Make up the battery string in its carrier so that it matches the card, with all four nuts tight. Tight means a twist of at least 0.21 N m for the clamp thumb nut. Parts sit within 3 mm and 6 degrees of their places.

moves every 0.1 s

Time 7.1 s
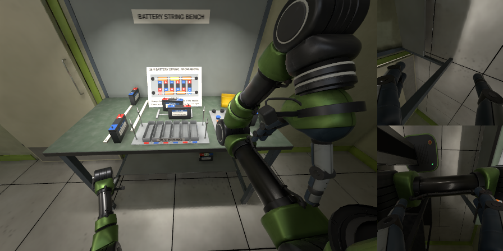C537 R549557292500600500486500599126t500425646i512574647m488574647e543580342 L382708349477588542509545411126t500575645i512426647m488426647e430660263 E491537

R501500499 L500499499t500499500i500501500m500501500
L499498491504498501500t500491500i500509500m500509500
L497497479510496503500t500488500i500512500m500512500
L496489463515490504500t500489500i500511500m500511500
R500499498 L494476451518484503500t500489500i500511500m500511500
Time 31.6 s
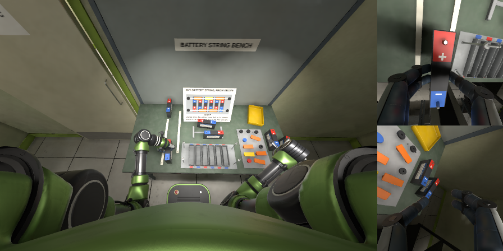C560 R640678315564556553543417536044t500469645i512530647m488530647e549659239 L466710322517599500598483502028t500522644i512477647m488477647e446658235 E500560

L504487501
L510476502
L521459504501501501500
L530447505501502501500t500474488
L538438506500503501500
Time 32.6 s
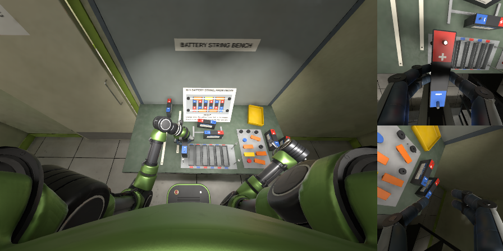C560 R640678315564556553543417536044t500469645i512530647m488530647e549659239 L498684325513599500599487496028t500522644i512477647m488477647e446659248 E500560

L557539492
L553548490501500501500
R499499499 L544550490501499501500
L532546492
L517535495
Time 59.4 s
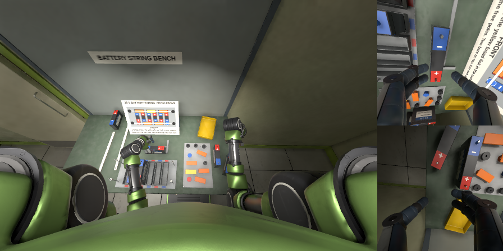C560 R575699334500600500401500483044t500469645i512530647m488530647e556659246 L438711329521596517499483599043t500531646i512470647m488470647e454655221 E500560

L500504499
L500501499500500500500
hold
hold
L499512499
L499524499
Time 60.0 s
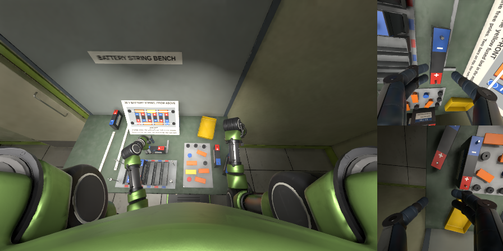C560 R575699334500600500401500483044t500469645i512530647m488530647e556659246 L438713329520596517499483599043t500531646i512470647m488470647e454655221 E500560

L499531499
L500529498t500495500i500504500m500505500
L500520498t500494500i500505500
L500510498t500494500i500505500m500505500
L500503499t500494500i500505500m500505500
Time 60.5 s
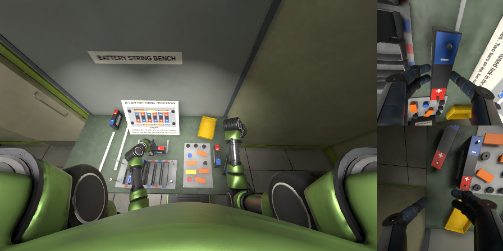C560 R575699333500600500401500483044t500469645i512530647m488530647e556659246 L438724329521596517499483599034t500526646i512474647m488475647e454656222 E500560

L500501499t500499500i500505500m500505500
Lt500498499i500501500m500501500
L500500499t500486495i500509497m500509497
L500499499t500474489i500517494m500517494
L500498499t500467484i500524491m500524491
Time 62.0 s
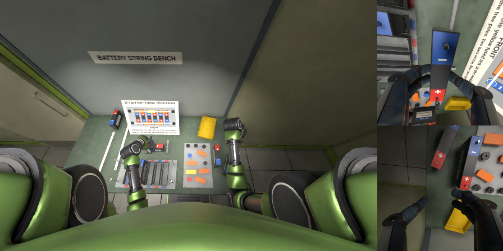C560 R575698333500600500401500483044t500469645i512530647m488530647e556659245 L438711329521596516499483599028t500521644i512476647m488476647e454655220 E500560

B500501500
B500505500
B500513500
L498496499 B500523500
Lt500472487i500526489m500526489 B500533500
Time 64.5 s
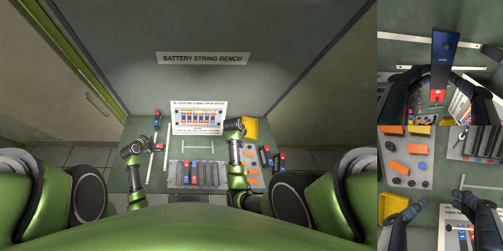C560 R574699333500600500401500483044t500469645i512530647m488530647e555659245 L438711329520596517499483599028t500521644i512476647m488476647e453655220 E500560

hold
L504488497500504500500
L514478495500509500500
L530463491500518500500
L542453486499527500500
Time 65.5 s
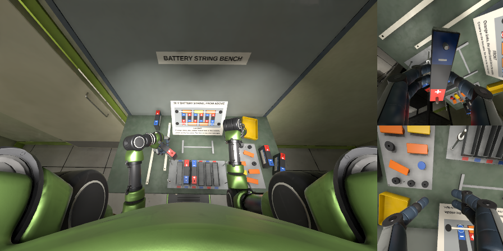C560 R575699333500600500401500483044t500469645i512530647m488530647e556659245 L468684315524597497566486574028t500521644i512476647m488476647e448655220 E500560

L544491456499545501500
L538503453499545501500
L532515452498544501500
L524529454498542501500
L518541459499538500500t500474489i500527488m500527488
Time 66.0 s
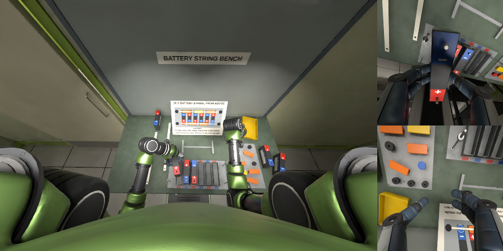C560 R575699333500600500401500483044t500469645i512530647m488530647e556659246 L482691295513598483598490517028t500521644i512476647m488476647e440655219 E500560

L510550471499526500500
L504552483499514500500
L501542493
L500527497
L500513499
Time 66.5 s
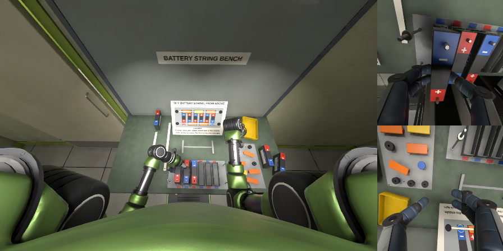C560 R575699333500600500401500483044t500469645i512530647m488530647e556659246 L484711289510597480599490499028t500522645i512477646m488477647e437654217 E500560

L500505499
hold
hold
L500497499
hold
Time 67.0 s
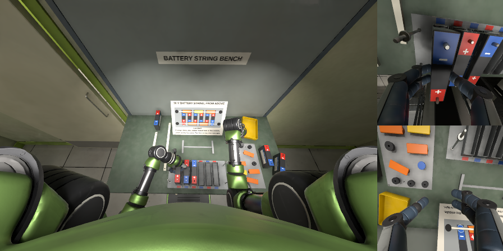C560 R575699333500600500401500483044t500469645i512530647m488530647e556659246 L484712289510597480599490499028t500522645i512477646m488477647e437654217 E500560

hold
L501498499501500499500
L501500499
L501505499501500499500
L500509499
L500513499
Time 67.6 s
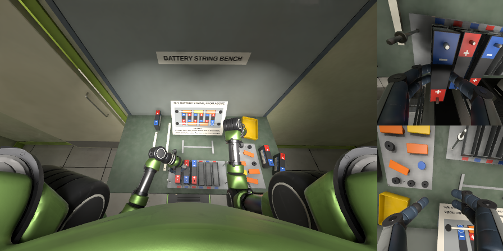C560 R575699333500600500401500483044t500469645i512530647m488530647e556659246 L485715289511598481599489499028t500522645i512477646m488477647e437654217 E500560

L500514499
L500514499
L500512499
L500507499
hold
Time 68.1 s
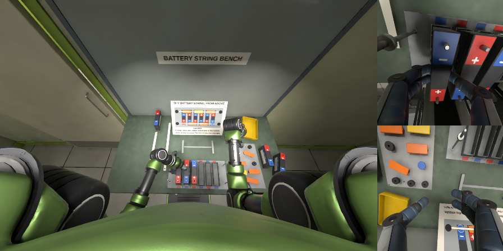C560 R575699333500600500401500483044t500469645i512530647m488530647e556659246 L485723289511598481599489499028t500522645i512477646m488477647e438654218 E500560

hold
hold
L500500499t500480493i500520492m500521492
L499500499t500493498i500507498m500507498
Lt500501500i500499500m500499500
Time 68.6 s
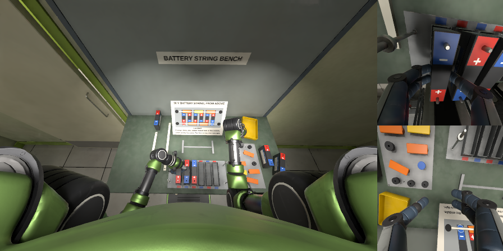C560 R575699334500600500401500483044t500469645i512530647m488530647e556659246 L485723289511598481599488499029t500523645i512477646m488477647e438654218 E500560

L499498499t500502500i500498500m500498500
L499490499t500503500i500497500m500497500
L499479499500501500500t500499500i500499500m500499500
L498468499500505500500t500504500i500496500m500495500
L495463499499511500500t500505500m500496500
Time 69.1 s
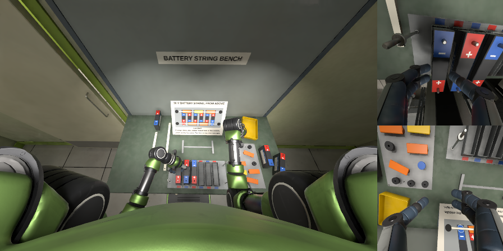C560 R575699334500600500401500483044t500469645i512530647m488530647e556659246 L484715289510598481599489496037t500527645i512472647m488472647e438654218 E500560

L490468500498522500500
L482475502500530500500t500503500
L470481505513529499500i500499500
L458483509528525498500
L451488514537526502500
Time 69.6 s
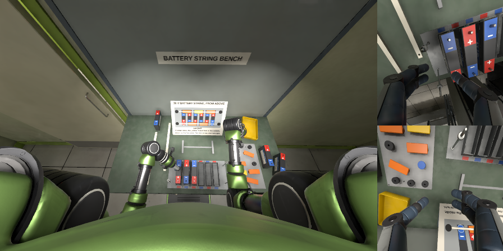C560 R575699333500600500401500483044t500469645i512530647m488530647e556659245 L472705292506600498590493456043t500531645i512470647m488470647e441655217 E500560

L450494519539531510500
L455498524534538519500
L460500527527542526500
L466500529520544531500
L470500530514545533500
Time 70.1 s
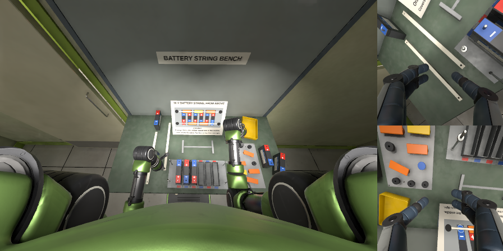C560 R575699334500600500401500483044t500469645i512530647m488530647e556659246 L453704305490590543543543421044t500531645i512470647m488470647e442651209 E500560

L473500531509546534500
L474500532504546535500
L474500536500546536500
L474499541495545536500
L473499552487543535500
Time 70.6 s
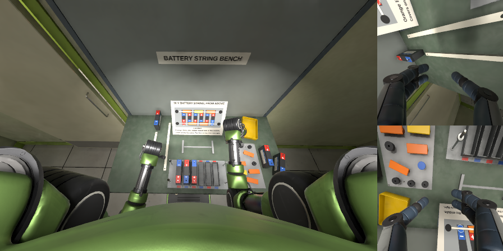C560 R575698334500600500401500483044t500469645i512530647m488530647e556659246 L442704320482581556466549419044t500531645i512470647m488470647e440655219 E500560

L474499562481539534500
L476498572476532529500
L479498578474526523500
L484497581473519516500
L489497582475516511500
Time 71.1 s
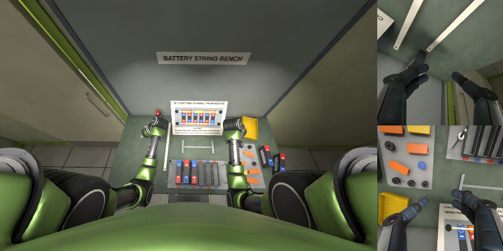C560 R575699333500600500401500483044t500469645i512530647m488530647e556659246 L431703354472590534418496442044t500531645i512470647m488470647e447658255 E500560

L496497581482519508500
L502497580490526505500
L507499576497532503500
L511502571500535502500
L512510555502529501500
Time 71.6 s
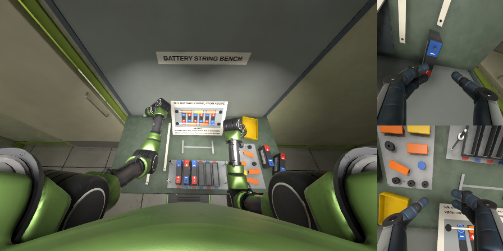C560 R575699333500600500401500483044t500469645i512530647m488530647e556659245 L433704388479592533403484482044t500531645i512470647m488470647e451649286 E500560

L511518539502521501500
L507522520502512500500
L504520509
L502515501
L501508499
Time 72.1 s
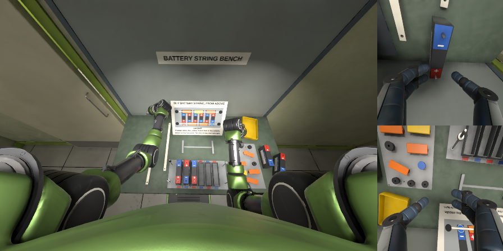C560 R575699333500600500401500483044t500469645i512530647m488530647e556659245 L436712396483592537401484496044t500531645i512470647m488470647e452646292 E500560

L500503499
L500501499
hold
hold
L500511499501501500500
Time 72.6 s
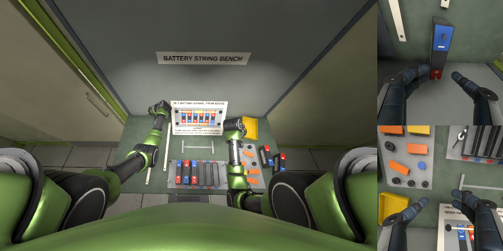C560 R575699333500600500401500483044t500469645i512530647m488530647e556659245 L436713396484591537401484496044t500531645i512470647m488470647e452646292 E500560

L499523499
L499531498
L499529499t500496500i500504500m500505500
L500520498i500505500
L500510499t500496500i500505500m500505500
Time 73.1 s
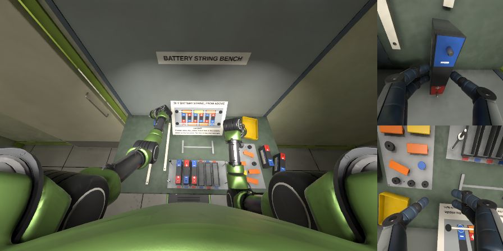C560 R575699333500600500401500483044t500469645i512530647m488530647e556659245 L436724396484591538401484496037t500528645i512474647m488474647e452644296 E500560

Lt500496500i500505500m500505500
L500500498t500496500i500505500m500505500
Lt500499501i500501500m500501500
L500499498t500490497i500508497m500509497
Lt500478491i500517494m500518494
L499498499t500469485i500524490m500525490
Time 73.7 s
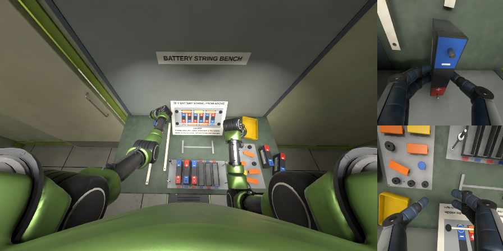C560 R575699333500600500401500483044t500469645i512530647m488530647e556659245 L436725396484591538401484496030t500524645i512477646m488477646e452644296 E500560

L500495498t500471486i500523491
L500490498t500471486i500525491m500525490
L500480498
L500468500t500472487
L501461500
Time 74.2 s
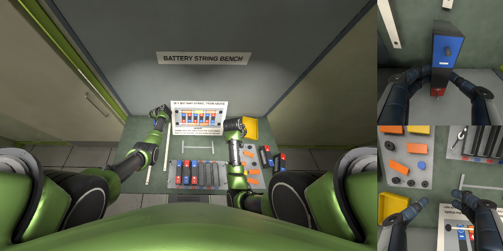C560 R575698332500600500401500483044t500469645i512530647m488530647e556659244 L436721395484591537401484496028t500522644i512477647m488477647e452645293 E500560

L501459498
L501470497
L501482498
hold
hold
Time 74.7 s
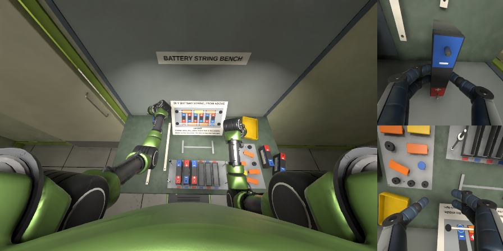C560 R575698333500600500401500483044t500469645i512530647m488530647e556659244 L436711395484591538401484496028t500522644i512477647m488477647e452647290 E500560

hold
L502487492
L504478481500499500500
L509468463
L513463447499498499500t500473488i500526489m500526490
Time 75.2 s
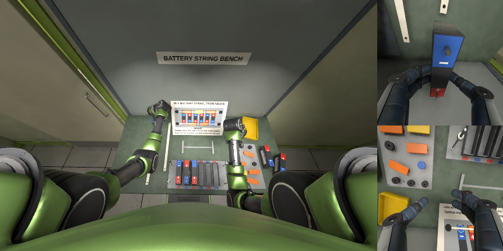C560 R575699332500600500401500483044t500469645i512530647m488530647e556659244 L437706390484591537401484496028t500522644i512477647m488477647e452650283 E500560

L516460434
L518458429499499498500
L519459426499500498500
L521461427498500498500
L521464428498501498500
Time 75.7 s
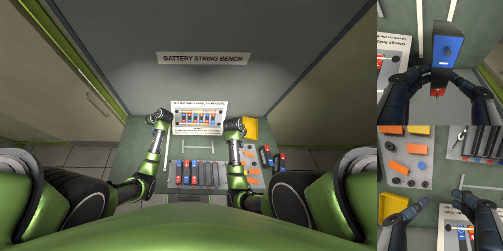C560 R575698333500600500401500483044t500469645i512530647m488530647e556659245 L445689360486592536401487495028t500522644i512477647m488477647e449658259 E500560

L521469432498502498500
L517477444499503498500
L512486459499503499500
L507493477
hold
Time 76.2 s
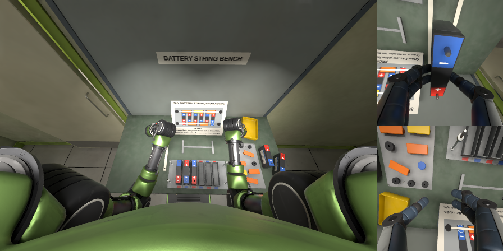C560 R575698333500600500401500483044t500469645i512530647m488530647e556659246 L451681338489593535401489499028t500522644i512477647m488477647e444659243 E500560

hold
L500497499
hold
B500499500
B497495500
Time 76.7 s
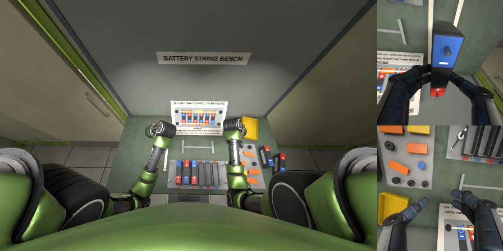C560 R575699333500600500401500483044t500469645i512530647m488530647e556659245 L452681337489593535401489499028t500522644i512477647m488477647e444659242 E500560

L501496498 B491488500
B484479500
B478470499
B472462499
B468456499
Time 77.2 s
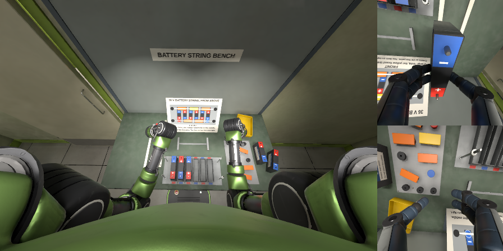C560 R576698332500600500401500483044t500469645i512530647m488530647e558659243 L453682337489593535401489499028t500522644i512477647m488477647e446659241 E500560

B465451500
B462448500
B460446499
B460446499
L500496498 B461446499
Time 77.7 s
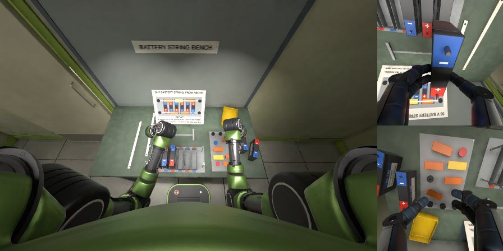C560 R575698333500600500401500483044t500469645i512530647m488530647e556659245 L452681337489593535401489499028t500522644i512477647m488477647e444659242 E500560

B463449499
B466453499
B469458500
B474464500
B480472500
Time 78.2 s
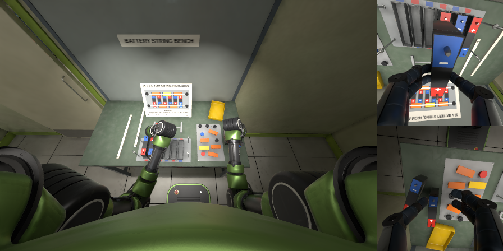C560 R574699334500600500401500483044t500469645i512530647m488530647e555659246 L451681338489593535401489499028t500522644i512477647m488477647e443659243 E500560

Lt500474489i500527488m500527489 B486481500
B492490500
hold
hold
hold
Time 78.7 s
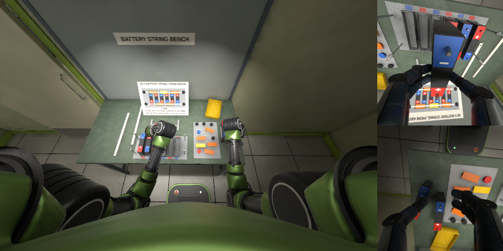C560 R574699333500600500401500483044t500469645i512530647m488530647e556659246 L451682338489593535401489499028t500522644i512477647m488477647e444659243 E500560

hold
hold
hold
R501497507501501499500 L504505498
R500496521501503497500 L505518500
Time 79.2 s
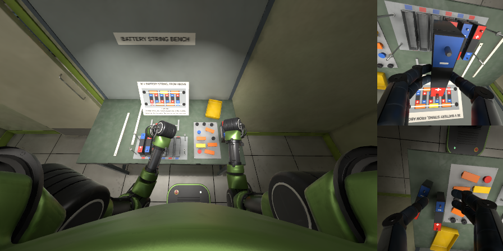C560 R575698334500600500401500484044t500469645i512530647m488530647e556659246 L452682338489593535401489499028t500523644i512477647m488477647e444659242 E500560

R498500541501506494500 L506536501
R498505556501509492500 L506549501
R497511564501511491500 L504555500
R497515564501512490500 L503554498
R498521549501510492500 L501542497
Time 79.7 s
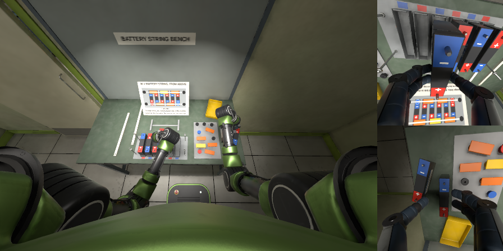C560 R575702357512599500401512497044t500469645i512530647m488530647e555655270 L454704338489593535401489499028t500523644i512477647m488477647e443659240 E500560

R498525532501507494500 L501527496
R499524514501504497500 L500511497
R500519504
R501512499
R501507499
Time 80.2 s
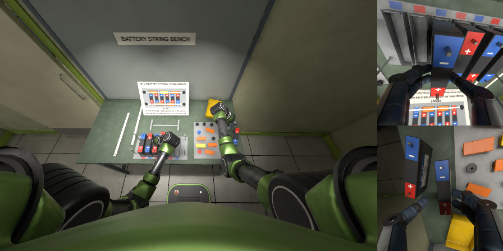C560 R574711366517598499402518504044t500469645i512530647m488530647e553651281 L454713338489593535401489499028t500523644i512477647m488477647e443659239 E500560

hold
R500501499
hold
hold
hold
hold
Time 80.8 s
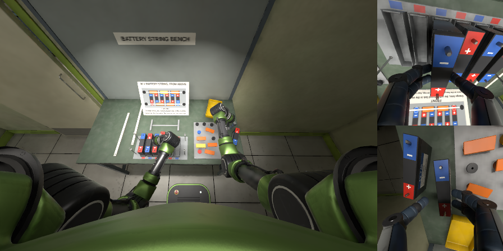C560 R574713366517598500402517504044t500469645i512530647m488530647e553652281 L454713338489593535401489499028t500523644i512477647m488477647e443659239 E500560

hold
L501495498
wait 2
L500498499
L499499499500500499500
L499499499
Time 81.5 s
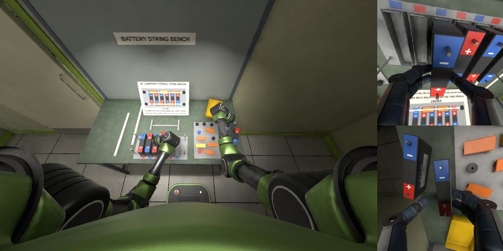C560 R574713366517598499402517504044t500469645i512530647m488530647e553652281 L454713338489593535401489499028t500523644i512477647m488477647e443659239 E500560

L500498499
L500502498
L500508498
L500513498
L500515498
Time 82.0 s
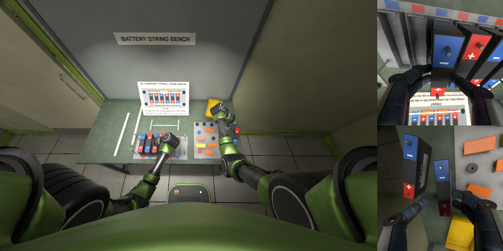C560 R574713366517598499402517504044t500469645i512530647m488530647e553652281 L454717339490593535401490499028t500523644i512477647m488477647e443659240 E500560

L501514499
L500514496
L500509497
hold
hold
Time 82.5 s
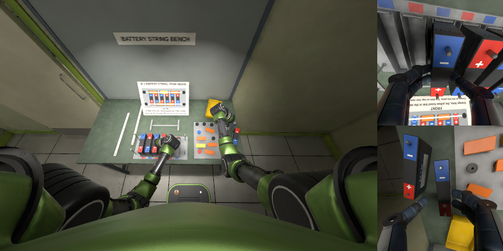C560 R574713366517598500402517504044t500469645i512530647m488530647e553652281 L454723339490593535401490499028t500523644i512478646m488477647e444659241 E500560

hold
hold
L500499498t500486496i500514495m500514495
R500499499 L501499498t500501500i500501500m500501500
L501499498t500502500i500499500m500499500
R500500499 L501498498t500502500i500497500m500497500
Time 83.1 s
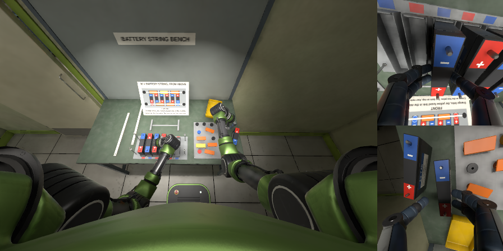C560 R574713367517599500402517504044t500469645i512530647m488530647e553651282 L454723339490593535401489499032t500525645i512476647m488476647e444659241 E500560

R499507500 L500489498t500502500
R498515500 L499479499t500499500i500499500m500499500
R498523500 L495468499t500501500i500498500m500498500
R499526499 L488464499499498499500i500498500m500497500
R499524499 L469469498497494499500t500502500i500498500
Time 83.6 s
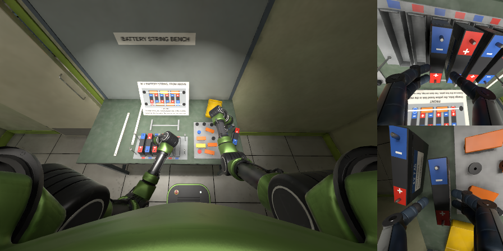C560 R574721367517598499402517504044t500469645i512530647m488530647e553651283 L451712339490594534400491497037t500527645i512473647m488473647e443659240 E500560

R499519499t500504500i500496500m500496500 L450477498495490498500
R499512500t500505500i500495500m500495500 L433482494494486498500t500502501i500499500
Rt500505500i500495500m500495500 L425484490494484497500
R500502499t500505500i500495500m500495500 L422484483494482497500
Rt500505500i500495500m500495500 L423484476494482497500
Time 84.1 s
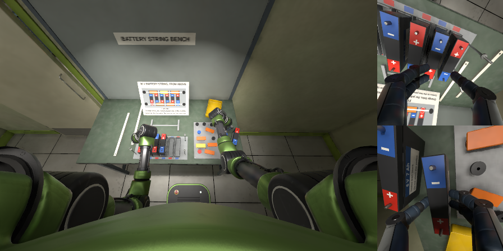C560 R574726367517598500402517504033t500475646i512524647m488524647e553650285 L421704335489597523403495476040t500529646i512472647m488471647e446659240 E500560

Rt500499500i500498500m500498500 L425486469494481498500m500501500
R500499498t500511496i500491497m500491497 L427489463495481498500
Rt500523491i500483494m500483494 L430491458495481498500
R501497499t500532485i500476490m500476490 L433493452495481497500
R500495499t500530486i500477491m500477491 L437494446495481497500
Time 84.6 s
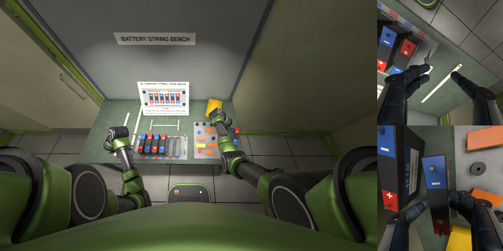C560 R574726367517599499402517504029t500477645i512523646m488523646e553650284 L389699317490599512414497450040t500529646i512472647m488472647e447659242 E500560

R500491499i500476491m500476491 L441494441496482496500
R500480499 L446494436496482496500
R500468499i500475490 L451495432495483495500
R500461499 L459496430495484495500
R499459499m500474489 L466498432495486494500
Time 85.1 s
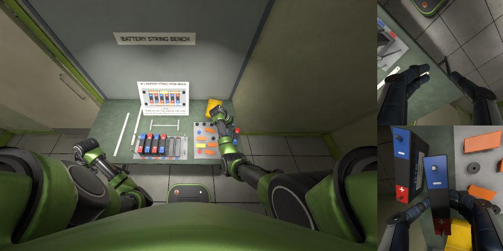C560 R574716366517599500402517504029t500478644i512523647m488523647e553651282 L367697288496600504429500429040t500529646i512472647m488472647e447659244 E500560

R499470499 L476501444496490495500
L484504459497494496500
R500494499 L492504477498497498500
hold
hold
